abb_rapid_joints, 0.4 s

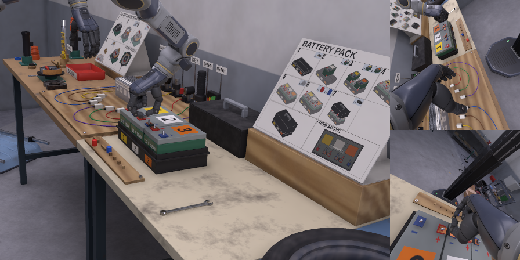R joints 26 83 -122 55 -54 90 32, 448 -209 134, 0 1 -100, -98 18 0, 0, tips 17 36 106, 19 56 107, 6 44 64, -10 42 57, -22 41 52. L joints 68 67 -80 99 85 -88 -47, 420 270 251, -7 25 -97, -25 93 26, 85, tips 15 3 124, 21 -97 125, 4 -97 125, -12 -98 122, -27 -94 107. Torso joints 685. Base. Camera -90 -1344 534, 50 80 -32, 86 -51 6
T_ROB_R: MoveAbsJ [25.6,82.9,-122.4,55.3,-54.3,89.7,31.9], vmax, fine, tool0;
T_ROB_R: g_MoveTo 0.0;
T_ROB_R: Set_thumb [17.4,35.7,105.8];
T_ROB_R: Set_index [18.6,56.2,107.5];
T_ROB_R: Set_middle [6.5,44.5,64.5];
T_ROB_R: Set_ring [-10.1,42.5,57.4];
T_ROB_R: Set_little [-21.5,41.1,52.3];
T_ROB_L: MoveAbsJ [68.1,67.4,-79.5,99.1,84.9,-88.2,-47.2], vmax, fine, tool0;
T_ROB_L: g_MoveTo 84.7;
T_ROB_L: Set_thumb [15.1,3.0,124.3];
T_ROB_L: Set_index [21.1,-96.5,125.3];
T_ROB_L: Set_middle [3.8,-97.0,125.3];
T_ROB_L: Set_ring [-12.5,-97.6,121.7];
T_ROB_L: Set_little [-27.4,-94.5,107.2];
Set_torso [685.4];
Set_base [0.0,0.0,0.0];

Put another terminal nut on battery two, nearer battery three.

T_ROB_R: MoveAbsJ [13.8,80.4,-122.6,44.0,-58.0,94.8,20.8], vmax, fine, tool0;
T_ROB_R: g_MoveTo 0.1;
T_ROB_R: Set_thumb [17.5,38.0,104.6];
T_ROB_R: Set_index [18.6,53.4,106.1];
T_ROB_R: Set_ring [-10.2,42.7,57.2];
T_ROB_R: Set_little [-20.7,40.3,53.1];
T_ROB_L: MoveAbsJ [68.2,67.3,-79.5,99.2,84.9,-88.1,-47.1], vmax, fine, tool0;
T_ROB_L: g_MoveTo 85.2;
T_ROB_L: Set_thumb [15.2,3.4,123.6];
T_ROB_L: Set_index [21.2,-96.7,125.2];
T_ROB_L: Set_middle [3.7,-97.0,125.0];
T_ROB_L: Set_ring [-12.4,-97.7,121.6];
T_ROB_L: Set_little [-28.2,-97.4,105.8];
Set_base [0.0,-0.1,0.0];
